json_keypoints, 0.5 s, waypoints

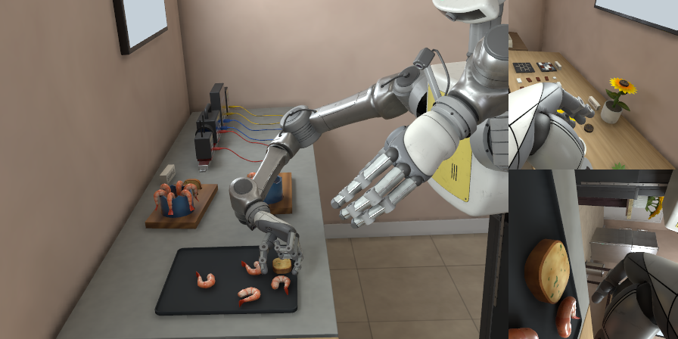R 505 -51 47, 25 79 -56, -94 32 4, 38, tips 12 14 134, 16 88 136, 7 47 80, -11 44 71. L 461 415 446, 65 -39 -65, -49 -87 3, 104, tips 9 10 133, 25 -112 135, 6 -113 135, -11 -113 131. Camera 675 1113 756, -10 -93 -36, -99 13 -7
{"right": {"points": [475.8, -145.5, 114.0, 532.5, -60.0, 45.4, 478.1, -41.3, 47.9], "thumb": [12.5, 13.8, 134.5], "index": [16.1, 87.7, 135.8], "middle": [7.0, 47.4, 80.1], "ring": [-10.8, 43.6, 71.1]}, "left": {"points": [382.5, 461.0, 524.5, 430.6, 360.7, 447.9, 491.1, 468.6, 444.7], "thumb": [8.8, 9.9, 133.1], "index": [24.9, -112.5, 134.8], "middle": [6.5, -112.5, 135.3], "ring": [-11.4, -113.2, 131.3]}}

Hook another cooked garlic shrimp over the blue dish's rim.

{"right": {"points": [475.8, -147.8, 114.3, 532.4, -62.3, 45.8, 478.1, -43.6, 48.3], "thumb": [12.4, 13.9, 134.5], "index": [16.1, 87.9, 135.8], "middle": [7.0, 47.4, 80.2], "ring": [-10.8, 43.7, 71.2]}, "left": {"points": [382.5, 460.8, 524.6, 430.5, 360.5, 448.0, 491.1, 468.3, 444.8]}}
